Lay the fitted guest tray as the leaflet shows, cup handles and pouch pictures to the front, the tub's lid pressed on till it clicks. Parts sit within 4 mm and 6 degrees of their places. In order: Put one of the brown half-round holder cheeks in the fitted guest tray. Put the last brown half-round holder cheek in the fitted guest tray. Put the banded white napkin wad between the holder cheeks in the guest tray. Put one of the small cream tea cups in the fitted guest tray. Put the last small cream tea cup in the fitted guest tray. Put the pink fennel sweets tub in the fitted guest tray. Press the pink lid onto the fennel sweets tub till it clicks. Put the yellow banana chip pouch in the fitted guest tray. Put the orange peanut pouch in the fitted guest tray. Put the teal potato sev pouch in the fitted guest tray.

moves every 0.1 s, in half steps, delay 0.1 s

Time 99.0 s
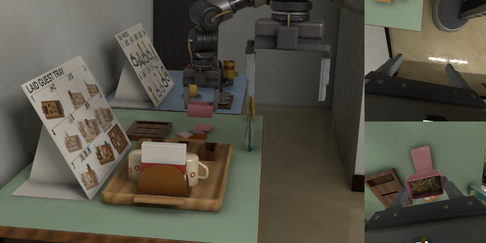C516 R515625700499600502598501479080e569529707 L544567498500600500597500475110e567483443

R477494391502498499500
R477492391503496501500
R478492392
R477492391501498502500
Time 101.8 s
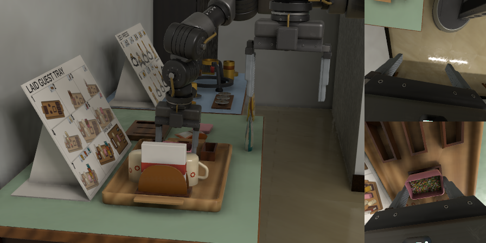C516 R497633614496600509599505486080e537535646 L544567498500600500597500475110e567483443

R500510500
R503506497498500501500
R505504496497500499500
R504504498492500497500
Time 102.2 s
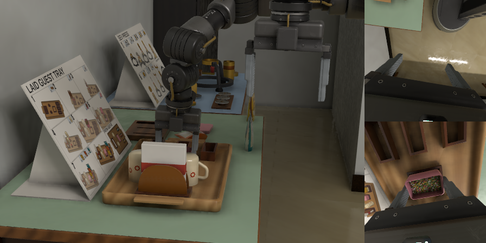C516 R497635613496600509599505487080e537536646 L544567498500600500597500475110e567483443

R500508500487500495500
R499510503487500495500
R499510503492500497500
R499508503
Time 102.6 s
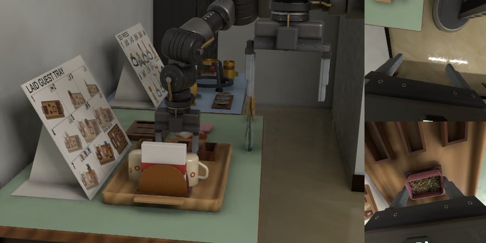C516 R497637613499600502599501486080e537538649 L544567498500600500597500475110e567483443

R500506500
R500504500
hold
hold
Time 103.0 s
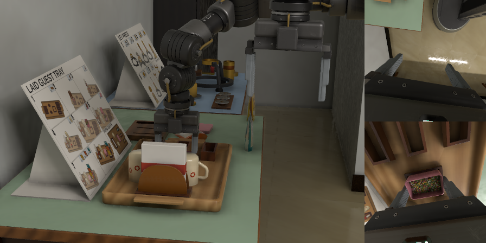C516 R497638614500600501599500486080e537539649 L544567498500600500597500475110e567483443

R500504500500500500514
R500504500500500500513
hold
hold
hold
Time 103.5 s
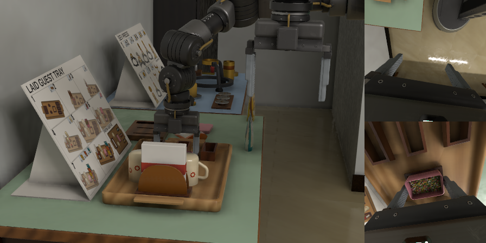C516 R497638614500600500599500486093e537539649 L544567498500600500597500475110e567483443

hold
hold
hold
hold
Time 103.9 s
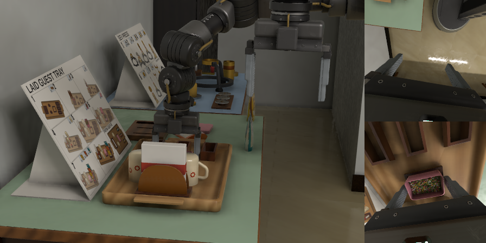C516 R497638614500600500599500486093e537539649 L544567498500600500597500475110e567483443

R500472500
R502446506
R510442539500502500500
R518460575
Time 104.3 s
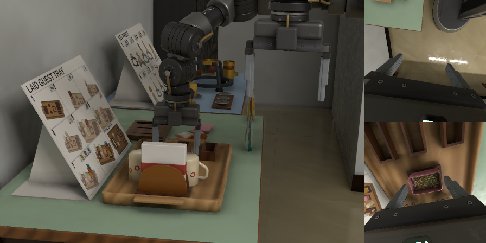C516 R497631614500600500599501486093e537535651 L544567498500600500597500475110e567483443

R521480604e524472592
R524494616499502498487e530480596
R525500615499504498500e535486591
R525500615500504500500
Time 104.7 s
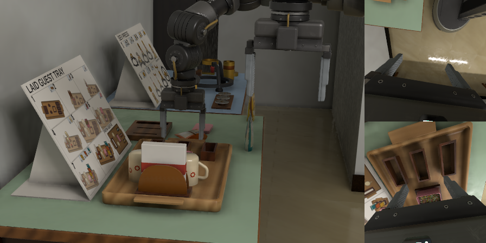C516 R501627636500600500599500485083e542530668 L544567498500600500597500475110e567483443

R525498615
R525498615500502500500
R526500617
R526500617500504500500
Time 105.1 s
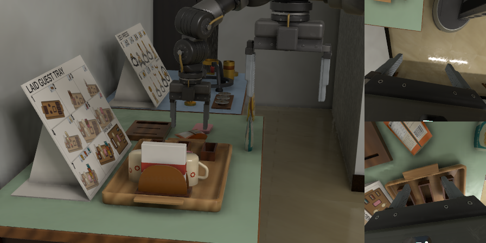C516 R506627659500600500599500483080e551528686 L544567498500600500597500475110e567483443

R524500616e548494558
R524500616502504499500e545492551
R525498613e546494548
R525498615500502500500
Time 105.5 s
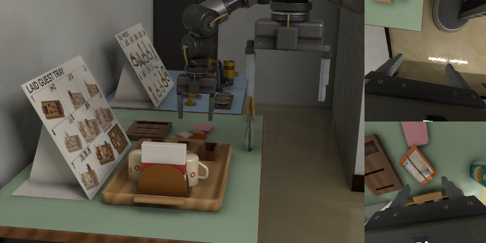C516 R511627684500600500598500481080e561527699 L544567498500600500597500475110e567483443

R525500615500502500500
R524502611500504500500e537512532
R518512588e527520524
R512524556e512522513
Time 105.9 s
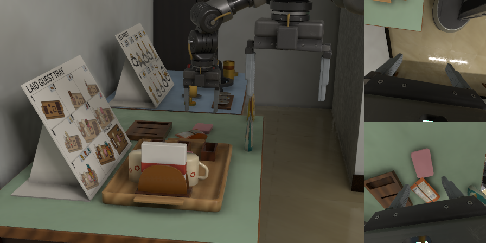C516 R516627707500600500598500479080e570528708 L544567498500600500597500475110e567483443

R507520527
R503508512
hold
hold
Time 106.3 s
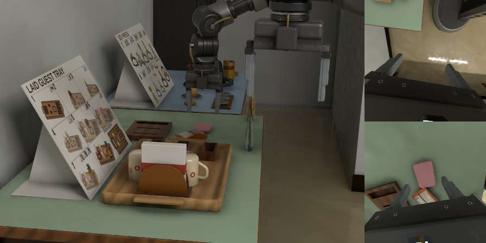C516 R517631712500600500598500479080e572532709 L544567498500600500597500475110e567483443

hold
hold
R498530501
R498558501
R502568499
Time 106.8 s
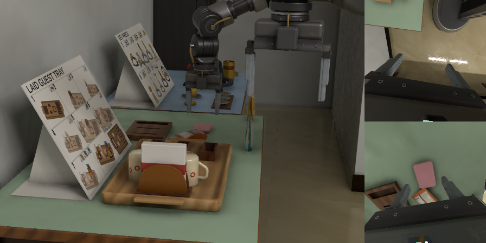C516 R517633712500600500598500479080e571533709 L544567498500600500597500475110e567483443

R500556500500500500471
R501534502
R500514500
hold
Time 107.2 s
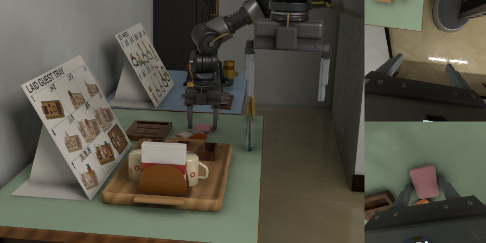C516 R517644713500600500598500479063e569541706 L544567498500600500597500475110e567483443

hold
hold
hold
R502500499500500500490
hold
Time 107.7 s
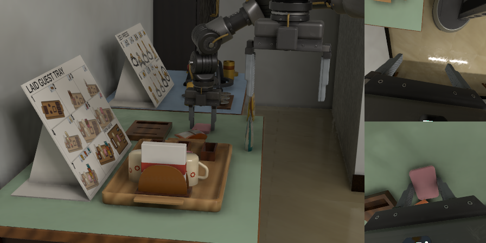C516 R517645713500600500598500479057e569541706 L544567498500600500597500475110e567483443

R500500500
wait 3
R503490514
R507474527
R505446524500498500500
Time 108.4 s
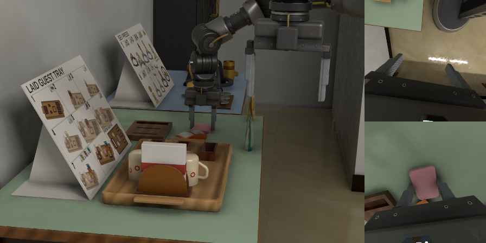C516 R517644713500600500598500479057e569540707 L544567498500600500597500475110e567483443

R503426507500494500500
R496420474502482499500
R491430445501472497500
R483456423501464497500
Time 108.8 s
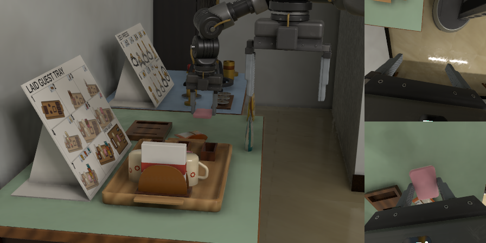C516 R518631715500600500599500484057e572532710 L544567498500600500597500475110e567483443

R482482414501460497500
R481498411501460497500
R482500412501460497500
R482498408501460497500
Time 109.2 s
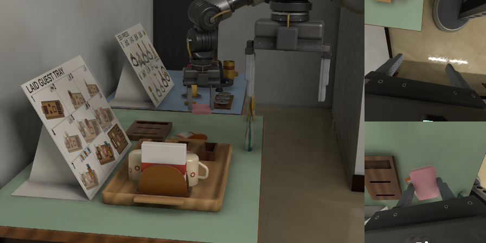C516 R515625698501600502599499511057e568527706 L544567498500600500597500475110e567483443

R481496411501462497500
R480496409501460497500
R483498412499460498500
R483500412500460500500
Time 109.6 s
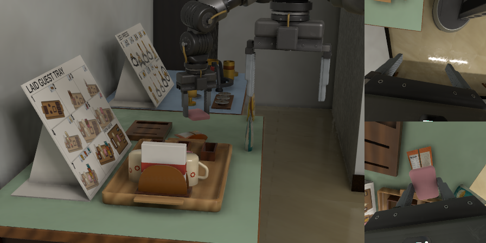C516 R511625679502600504592497539057e559526697 L544567498500600500597500475110e567483443

R482498412502462499500
R481498411502462499500
R481498411502460499500
R482498412502460499500e462492433
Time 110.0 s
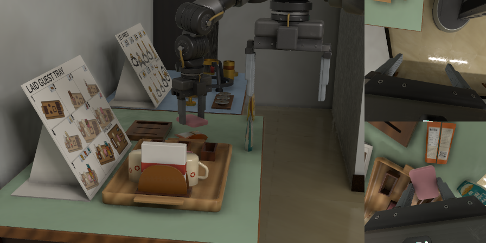C516 R507624661502600505577495563057e551526686 L544567498500600500597500475110e567483443

R480498413503460501500e465488430
R480496413503462501500
R481498411502462499500
R481496411500462500500
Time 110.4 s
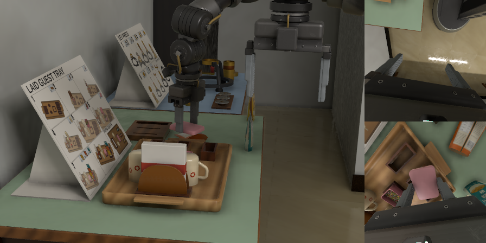C516 R503624642500600507556494583057e544524671 L544567498500600500597500475110e567483443

R483498412501460502500
R481498411503460501500
R480500413503462501500
R485510433503470501500
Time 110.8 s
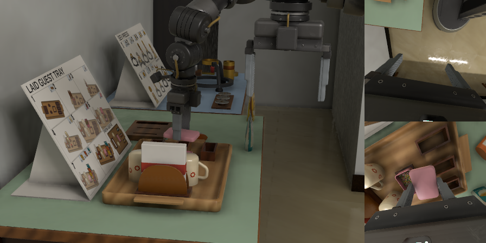C516 R499624624498600508530493595057e539524656 L544567498500600500597500475110e567483443

R490520454501480502500
R495520478500490500500
R499510492
R499502498498498501500
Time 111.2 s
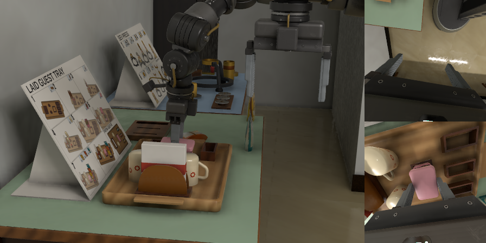C516 R497627613496600509515492599057e537527645 L544567498500600500597500475110e567483443

hold
hold
hold
hold
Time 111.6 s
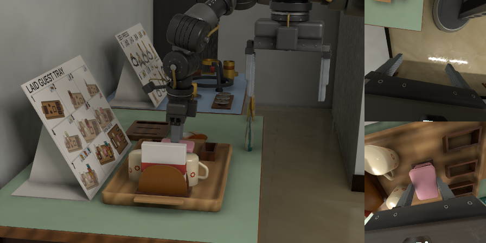C516 R497627613496600508514492599057e537527645 L544567498500600500597500475110e567483443

R501506502
R501510502
R501514502
R500514500
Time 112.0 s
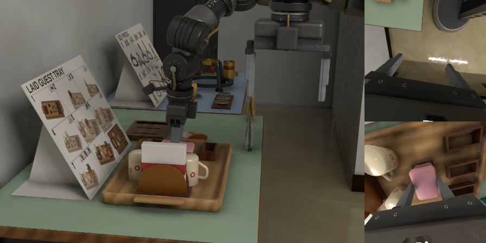C516 R497628613496600508514493599057e537528645 L544567498500600500597500475110e567483443

R502514499502500499500
R500512500
R497506503
R496502506
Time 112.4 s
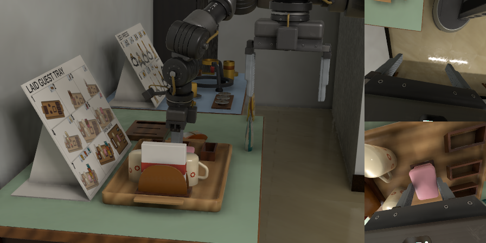C516 R497631613496600509514492599057e536530644 L544567498500600500597500475110e567483443

R497500508
R497502508497500499500
R498504505492500497500
R499506503487500495500
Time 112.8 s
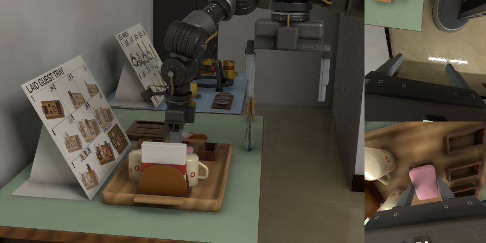C516 R496632614497600507514493599057e536530645 L544567498500600500597500475110e567483443

R498508501488500496500
R500508500492500497500
R501508497
R501508497
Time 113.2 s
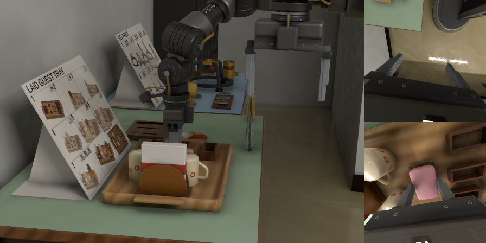C516 R496633614500600500514499599057e537532648 L544567498500600500597500475110e567483443

hold
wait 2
R502506499
R502508499
R502512499
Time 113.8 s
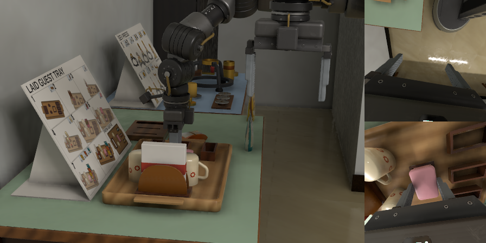C516 R496633614500600501514499599057e537532648 L544567498500600500597500475110e567483443

R502516499
R502518499
R500518500
R500518500499500498500
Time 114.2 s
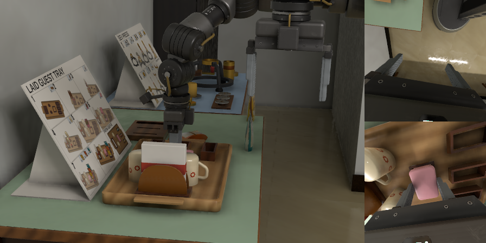C516 R496634614500600500514500599057e537533648 L544567498500600500597500475110e567483443

hold
R500512500
R500506500
R500500500
R502494499e499488498
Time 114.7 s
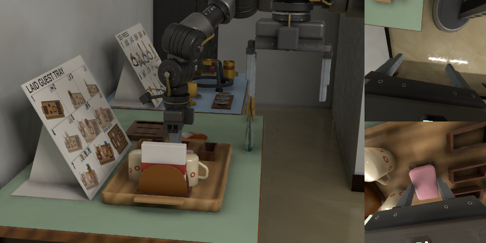C516 R496634614500600500514500599057e537533648 L544567498500600500597500475110e567483443

R502490499
hold
R500500500
R500506500
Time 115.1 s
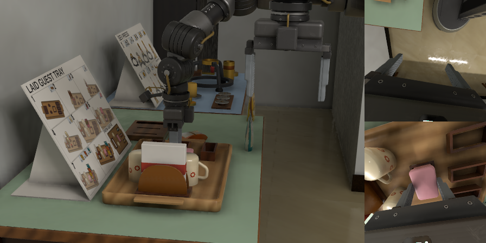C516 R496632614501600500514500599057e537531648 L544567498500600500597500475110e567483443

R500508500
R500508500
hold
hold
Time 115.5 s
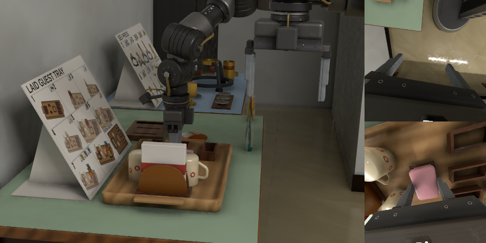C516 R496634614501600500514500599057e537532648 L544567498500600500597500475110e567483443

hold
R500504500500500500515
R500504500500500500514
hold
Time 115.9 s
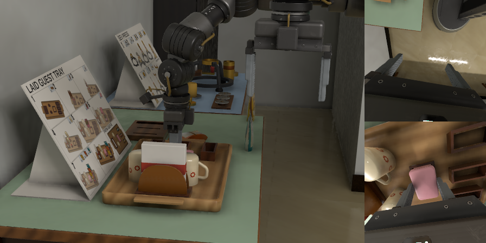C516 R496634614500600500514500599057e537532648 L544567498500600500597500475110e567483443

hold
hold
hold
R503470507500500500529
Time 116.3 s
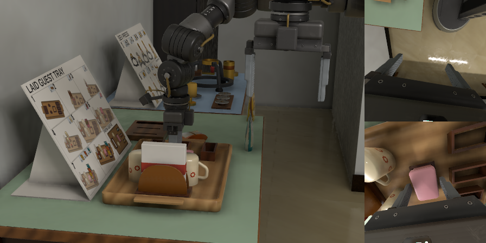C516 R496634614500600500514500599071e537532648 L544567498500600500597500475110e567483443

R509446518
R523448551499502498500
R540472581498502494500
R548484601500504494500
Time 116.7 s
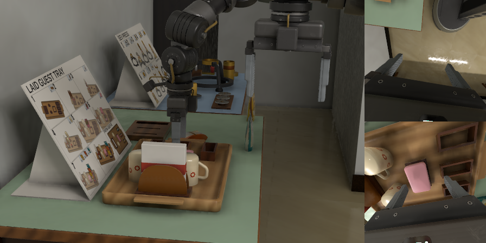C516 R500626620501600500515500599099e538526654 L544567498500600500597500475110e567483443

R549488605
R549488603500502496500e540480592
R547486600498502494500e544480586
R547486600498504494500
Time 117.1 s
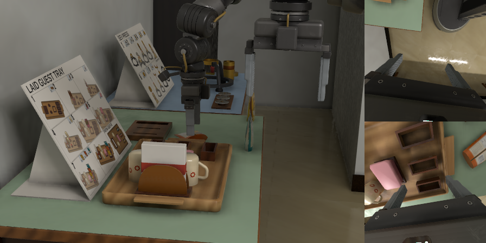C516 R509623642504600500516500599100e545522675 L544567498500600500597500475110e567483443

R549486603500504494500e555498588
R549486603500502494500e557504582
R549486603500502494500e561494576
R551486602500504496500
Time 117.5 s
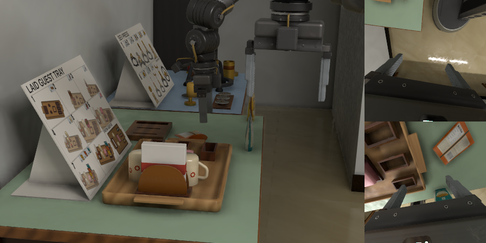C516 R519620663508600498518500598100e556521692 L544567498500600500597500475110e567483443

R549486599500504496500
R550486601500502494500
R548486601500502494500
R546486602498504496500
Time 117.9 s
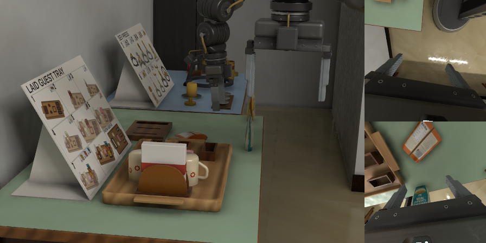C516 R529617684511599498520500598100e569519706 L544567498500600500597500475110e567483443

R549486603500504496500e560488540
R550486601500502496500
R548486601500502494500
R547486600
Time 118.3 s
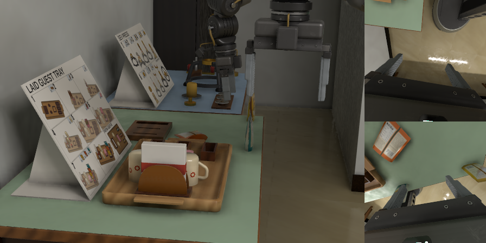C516 R539614705514599497522500597100e582517715 L544567498500600500597500475110e567483443

R548486601500504496500
R548486601500504496500
R548486601500504494500
R548486601
